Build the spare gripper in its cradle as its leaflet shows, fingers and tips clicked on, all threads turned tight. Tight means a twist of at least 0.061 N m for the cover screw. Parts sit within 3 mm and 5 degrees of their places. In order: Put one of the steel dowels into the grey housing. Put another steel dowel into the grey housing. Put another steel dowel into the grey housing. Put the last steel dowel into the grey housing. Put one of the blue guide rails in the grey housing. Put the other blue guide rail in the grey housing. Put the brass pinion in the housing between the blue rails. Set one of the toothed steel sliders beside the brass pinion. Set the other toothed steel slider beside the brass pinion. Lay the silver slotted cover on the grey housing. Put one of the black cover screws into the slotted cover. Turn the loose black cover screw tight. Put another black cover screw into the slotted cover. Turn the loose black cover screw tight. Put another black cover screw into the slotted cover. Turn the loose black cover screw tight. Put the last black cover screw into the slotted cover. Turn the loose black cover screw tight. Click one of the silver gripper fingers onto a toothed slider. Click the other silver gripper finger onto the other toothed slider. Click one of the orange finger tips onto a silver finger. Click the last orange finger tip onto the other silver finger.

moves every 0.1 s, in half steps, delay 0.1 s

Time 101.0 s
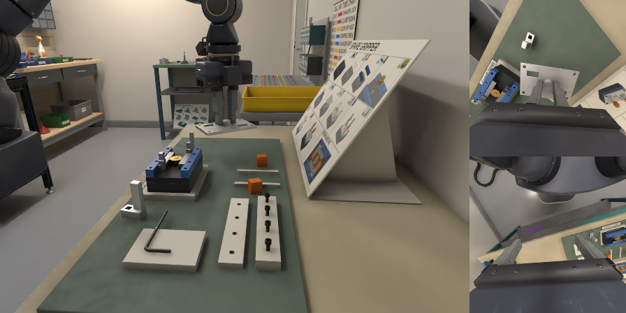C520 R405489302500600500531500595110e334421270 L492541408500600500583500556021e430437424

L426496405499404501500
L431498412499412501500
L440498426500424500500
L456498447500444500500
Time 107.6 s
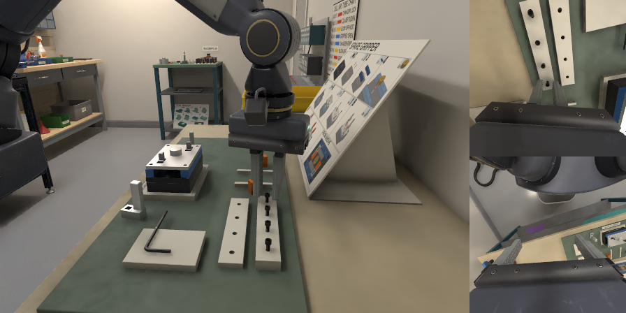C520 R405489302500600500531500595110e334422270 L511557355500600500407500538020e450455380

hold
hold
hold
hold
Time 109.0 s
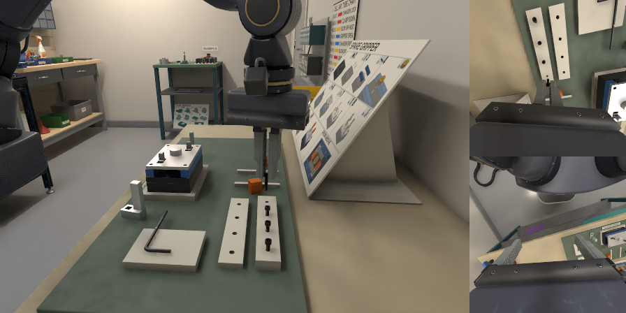C520 R405489302500600500531500595110e334422270 L509545356500600500405500531007e444446382

L414470531500420500500
L397486534500406500500
L399494536500406500500
L410498532500414503500e445456508
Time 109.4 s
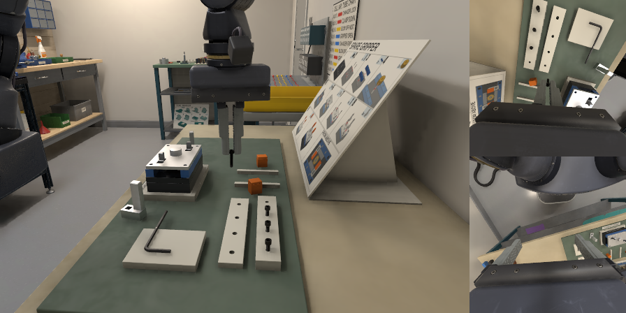C520 R405489302500600500531500595110e334422270 L494540361501600500401501484007e434436383

L424498529500426503500e455466508
L447498520501450501500
L465498512500470500500
L483500504500486500500
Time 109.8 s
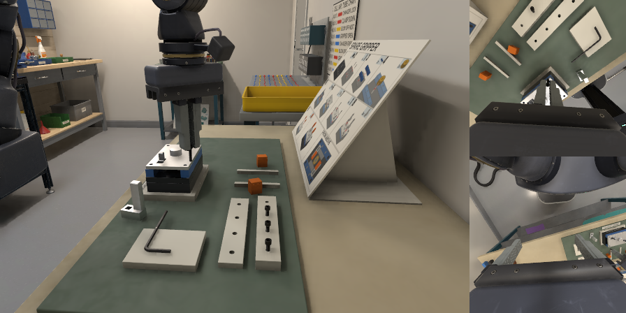C520 R405489302500600500531500595110e334421270 L479540367500600500422500437007e424428385

hold
hold
hold
L499498501
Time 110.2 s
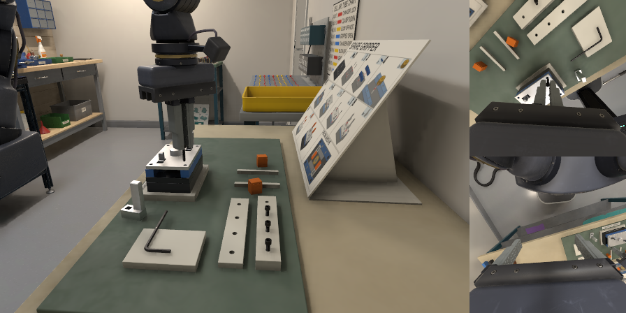C520 R405489302500600500531500595110e334421270 L477540367500600500426500432007e423427384

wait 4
L499504501
L499508501
L499510501
L499510501
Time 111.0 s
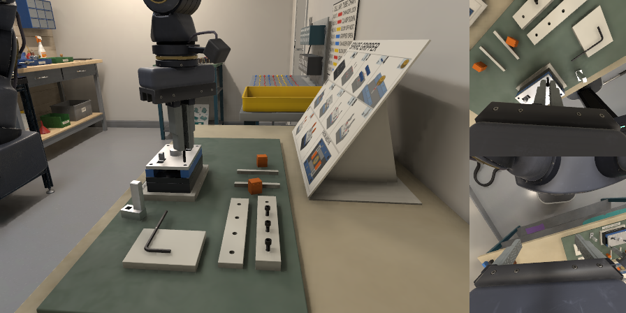C520 R405489302500600500531500595110e334421270 L477541367500600501426500432007e424428384

L499510501
L499508501
L497504500
hold
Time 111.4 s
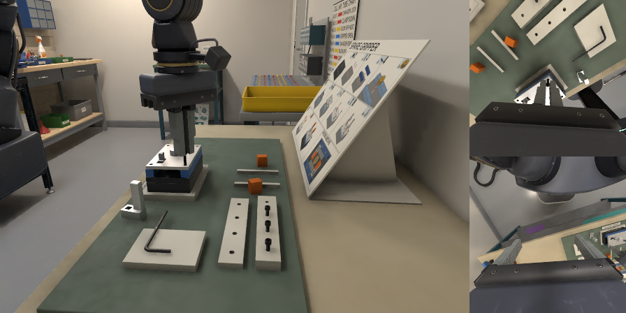C520 R405489302500600500531500595110e334421270 L477543368500600500426500432007e425429384

hold
hold
L499508501
L499516501
L497520500
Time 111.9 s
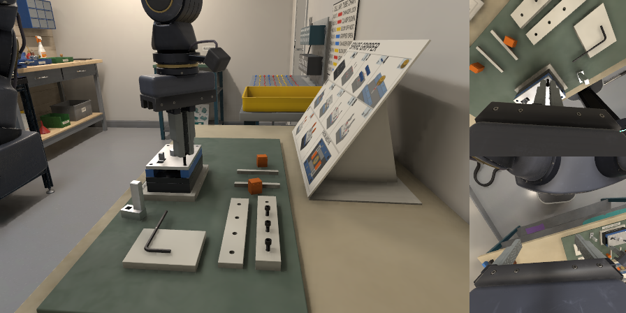C520 R405489302500600500531500595110e334421270 L477545368500600501426500432007e426429383

L497514500499508499500
L499508501499546499500
L499504501500590500500
L499500501500614500500
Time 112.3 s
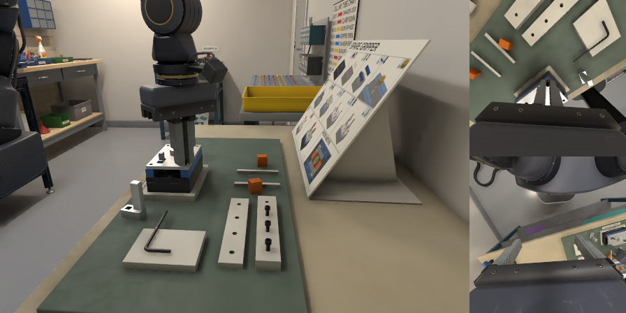C520 R405489302500600500531500595110e334421270 L477547367500600500418500442007e427430384

L499500501500620500500
L499500501500618500500
L499500501500618500500
L499500501500620500500e517510542
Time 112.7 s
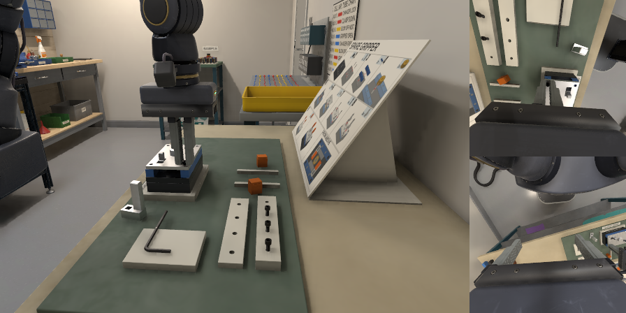C520 R405489302500600500531500595110e334421270 L477547367500600500402500520007e430431391

L499500501500620500500
L499500501500620500500
L499500501500622500500
L499500501501620501500
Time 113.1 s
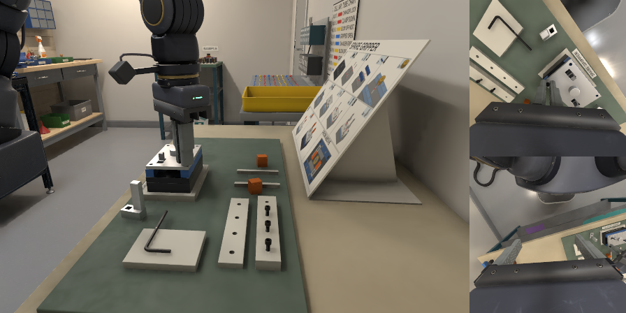C520 R405489302500600500531500595110e334421270 L477547367500600500450500587007e432433399

L499500501501620501500
L499500501500620500500
L499500501500620500500
L499500501500618500500
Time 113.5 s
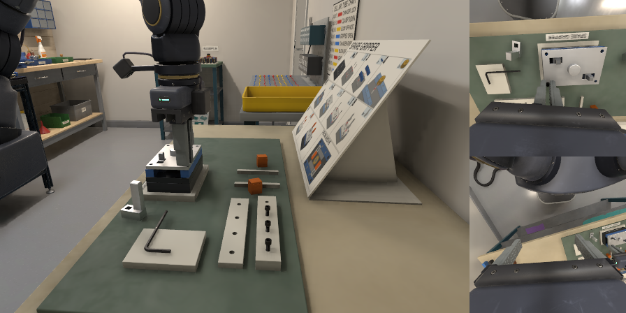C520 R405489302500600500531500595110e334421270 L477547367500600500533500594007e434435405

L499500501500620500500
L499500501500618500500e512520532
L499500501500618500500
L499500501500622500500
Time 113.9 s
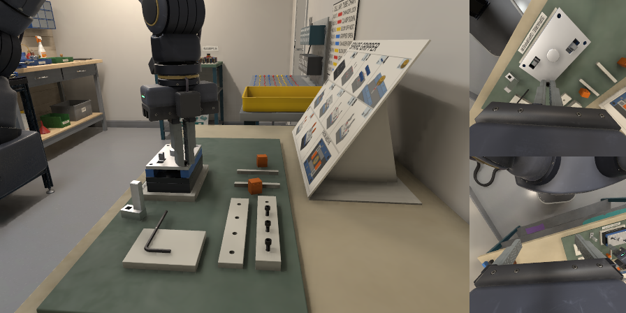C520 R405489302500600500531500595110e334421270 L477548367500600500596500528007e437439413

L499500501500618500500
L499500501499618499500
L499500501499618499500
L499500501501618499500
